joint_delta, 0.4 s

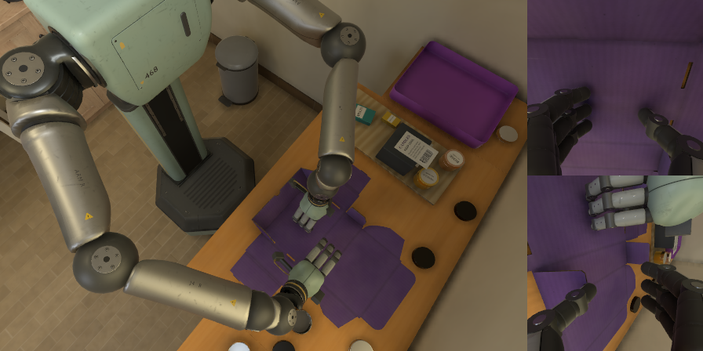R joints 80 28 -107 58 -29 44 51, 672 -62 99, 3 79 -61, 2 61 79, 53, tips 0 -32 144, 23 39 147, 0 39 147, -23 39 146. L joints 79 12 -100 71 -71 -10 54, 581 39 21, 8 -3 -100, 8 100 -2, 56, tips 0 37 145, 23 -37 146, 0 -36 147, -23 -36 147. Torso joints 782. Base. Camera 618 -242 957, -24 28 -93, 76 66 0

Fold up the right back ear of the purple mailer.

R461454499439519503491514t500486501i500500500m500500500r500500500 L487489486492513480504502t500502501i500478502m500500500r500499500 T499 B500500500
